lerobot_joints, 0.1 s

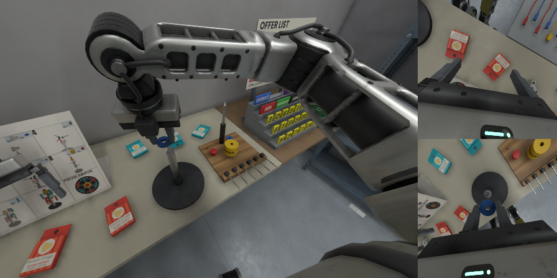R joints 101 11 -84 102 -93 99 102, 401 19 265, 26 -5 -97, -19 -98 0, 34. L joints 91 72 -96 98 -70 99 -123, 353 346 162, -36 -21 -91, -50 87 0, 110. Torso joints 443. Base. Head -16 43. Camera 120 -22 502, 71 -20 -68, -27 -96 0
{"right_j1.pos": 100.6, "right_j2.pos": 10.7, "right_j3.pos": -83.9, "right_j4.pos": 102.0, "right_j5.pos": -92.9, "right_j6.pos": 98.8, "right_j7.pos": 101.7, "right_grip.pos": 31, "left_j1.pos": 91.2, "left_j2.pos": 71.7, "left_j3.pos": -96.1, "left_j4.pos": 97.8, "left_j5.pos": -69.5, "left_j6.pos": 98.8, "left_j7.pos": -123.4, "left_grip.pos": 100, "t1.pos": 443.3, "forward.pos": 0.0, "left.pos": 0.0, "turn_left.pos": 0.0, "pan.pos": -15.8, "tilt.pos": 42.6}

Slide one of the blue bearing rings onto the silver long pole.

{"right_j1.pos": 100.1, "right_j2.pos": 11.0, "right_j3.pos": -84.4, "right_j4.pos": 101.1, "right_j5.pos": -93.7, "right_j6.pos": 98.3, "right_j7.pos": 100.5, "right_grip.pos": 22, "left_j1.pos": 91.2, "left_j2.pos": 71.7, "left_j3.pos": -96.1, "left_j4.pos": 97.8, "left_j5.pos": -69.5, "left_j6.pos": 98.8, "left_j7.pos": -123.5, "left_grip.pos": 100, "t1.pos": 443.3, "forward.pos": 0.1, "left.pos": 0.1, "turn_left.pos": 0.0, "pan.pos": -15.8, "tilt.pos": 42.6}
